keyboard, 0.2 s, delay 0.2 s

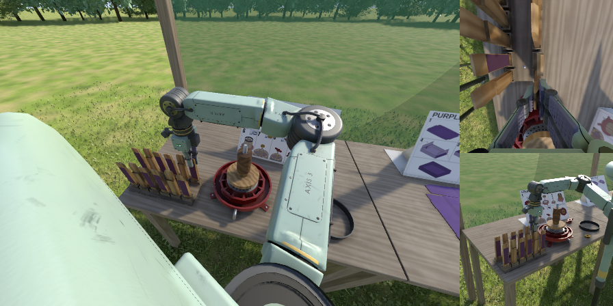R -152 444 411, 0 100 0, 25 0 97, 7. Base. Camera 1352, 0 69 72, 100 0 0

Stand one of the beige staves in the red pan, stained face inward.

> d13 r30 w1 e3 x7
